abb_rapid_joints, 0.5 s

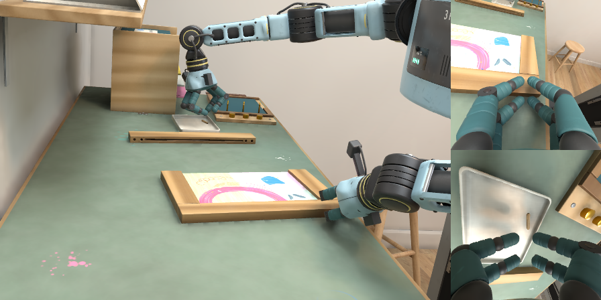R joints 72 58 -83 51 -90 93 -33, 466 -499 30, -27 8 -96, -87 -45 21, 16, tips 19 -16 109, 19 16 110, -19 16 109, -19 -16 109. L joints 9 71 -53 131 -80 31 -145, 280 69 29, 3 -84 -54, -97 -14 18, 4, tips 19 10 131, 19 -10 131, -19 -10 131, -19 10 131. Torso joints 672. Base. Camera 641 898 396, -16 -94 -31, -99 13 10
T_ROB_R: MoveAbsJ [71.9,57.6,-83.1,51.1,-89.6,93.4,-33.2], vmax, fine, tool0;
T_ROB_R: g_MoveTo 15.8;
T_ROB_R: Set_thumb [18.6,-15.8,109.1];
T_ROB_R: Set_index [18.6,16.2,109.5];
T_ROB_R: Set_middle [-18.6,15.7,108.7];
T_ROB_R: Set_ring [-18.6,-16.1,109.3];
T_ROB_L: MoveAbsJ [9.1,70.9,-53.2,130.7,-80.4,31.3,-144.7], vmax, fine, tool0;
T_ROB_L: g_MoveTo 3.8;
T_ROB_L: Set_thumb [18.7,9.9,131.2];
T_ROB_L: Set_index [18.6,-10.1,130.9];
T_ROB_L: Set_middle [-18.6,-9.7,130.8];
T_ROB_L: Set_ring [-18.6,10.2,130.6];
Set_torso [671.8];
Set_base [0.0,0.0,0.0];

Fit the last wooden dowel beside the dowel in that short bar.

T_ROB_R: MoveAbsJ [69.8,52.4,-83.7,41.9,-89.2,92.6,-31.0], vmax, fine, tool0;
T_ROB_R: g_MoveTo 16.2;
T_ROB_R: Set_thumb [18.6,-16.0,109.4];
T_ROB_R: Set_index [18.6,16.3,109.3];
T_ROB_R: Set_middle [-18.6,15.4,108.7];
T_ROB_R: Set_ring [-18.6,-15.4,109.2];
T_ROB_L: g_MoveTo 3.6;
T_ROB_L: Set_thumb [18.7,9.5,130.5];
T_ROB_L: Set_index [18.6,-9.9,130.5];
T_ROB_L: Set_middle [-18.6,-10.6,131.1];
T_ROB_L: Set_ring [-18.6,10.3,130.5];
Set_base [0.0,-0.1,0.0];
